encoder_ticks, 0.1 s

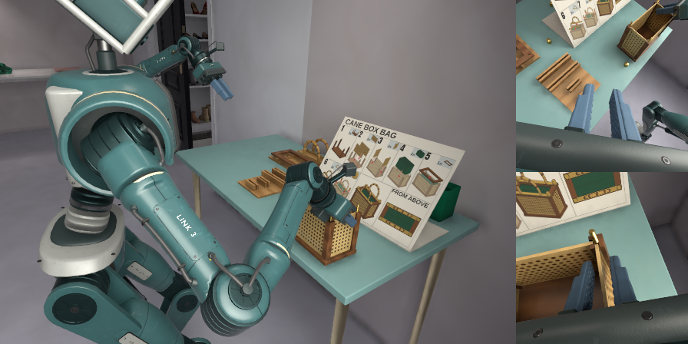R joints 36 46 -41 115 -148 70 38, 543 -201 895, 70 16 -70, 21 -98 -1, 20. L joints 109 97 -77 131 -64 71 -6, 354 282 1120, 50 -50 -71, -70 -71 0, 20. Torso joints 360. Base. Camera 107 -795 1321, 29 87 -40, 95 -31 2
2455,2566,1582,3361,367,2844,2476,20,3291,3153,1177,3544,1316,2856,1984,20,360,0,0,2048

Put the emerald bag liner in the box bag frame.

2481,2569,1593,3375,393,2877,2473,20,3291,3154,1176,3544,1316,2856,1984,20,360,0,0,2048
